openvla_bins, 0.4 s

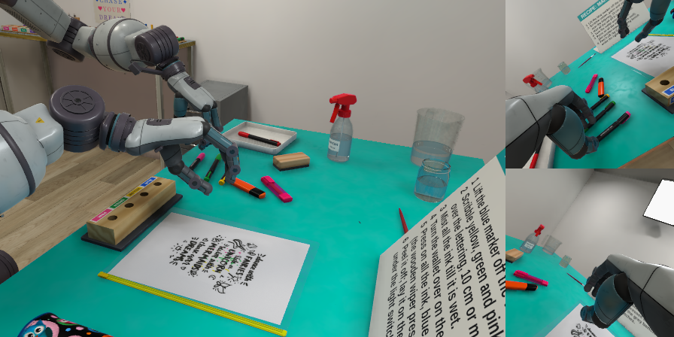R -67 18 730, 53 75 40, 84 -51 -17, 30, tips 21 33 153, 33 83 155, 9 83 155. L -147 -74 1038, -4 90 43, -93 -19 30, 26, tips 21 -35 153, 34 -81 154, 9 -81 155. Base. Camera 450, 4 -90 -43

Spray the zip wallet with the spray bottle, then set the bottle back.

128 128 128 128 128 128 65 128 128 128 128 128 128 128 128 128 128 128 128 128 128 128 56 128 128 128 128 128 128 128 128 128 138 142 128
